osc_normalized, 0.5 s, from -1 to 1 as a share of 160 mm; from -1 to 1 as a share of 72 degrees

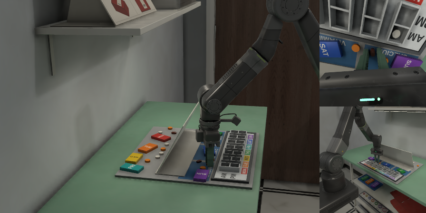R 541 63 23, 0 0 -100, -32 95 0, 19. Base. Camera 350 1448 645, 24 -93 -29, -97 -24 -3

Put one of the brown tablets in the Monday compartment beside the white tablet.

[-0.002, 0.002, 0.069, 0.000, 0.000, 0.000, 0.84, 0.000, 0.000, 0.000]
